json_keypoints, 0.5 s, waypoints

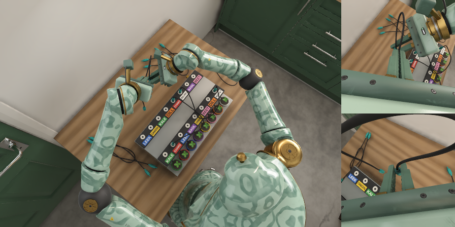R 641 -54 225, 36 59 -72, 85 -52 0, 13. L 612 -7 329, 38 -61 -69, -84 -54 1, 2. Base. Camera 291 176 1030, 22 -24 -95, -63 -77 5
{"right": {"points": [597.3, -124.8, 311.0, 627.1, -45.0, 224.9, 654.8, -62.0, 224.9]}, "left": {"points": [566.0, 66.4, 412.5, 602.7, -12.6, 329.3, 621.1, -0.7, 329.0]}, "base": [0.0, 0.0, 0.000]}

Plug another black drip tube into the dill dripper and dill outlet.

{"right": {"points": [598.6, -124.9, 440.1, 633.6, -48.2, 354.1, 651.0, -58.9, 354.1]}, "left": {"points": [559.0, 75.6, 394.6, 581.9, -11.4, 310.6, 627.9, 18.3, 310.3]}, "base": [-0.1, 0.0, 0.000]}
